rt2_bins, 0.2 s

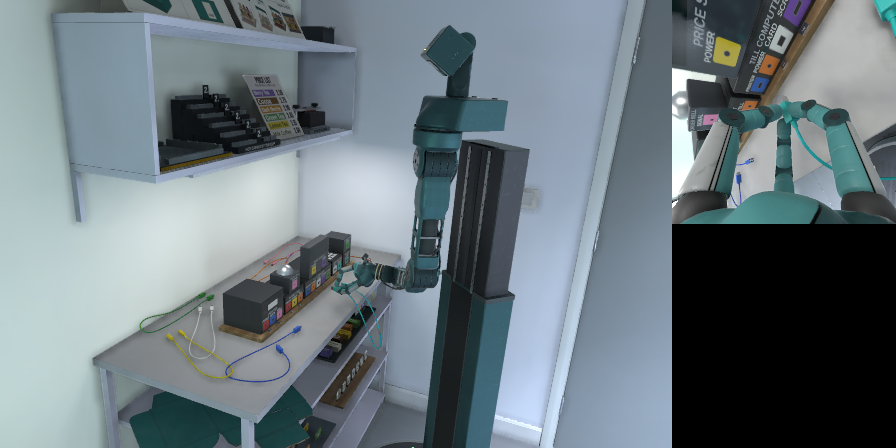R 189 -387 908, 64 -50 -58, -41 42 -81, 10, tips 0 -11 150, 13 8 152, -12 7 152. Base. Camera 837 1148 1671, -36 -88 -30, -93 37 4

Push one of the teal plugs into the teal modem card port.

0 123 123 125 121 154 131 255 128 128 128 128 128 128 128 128 128 128 128 128
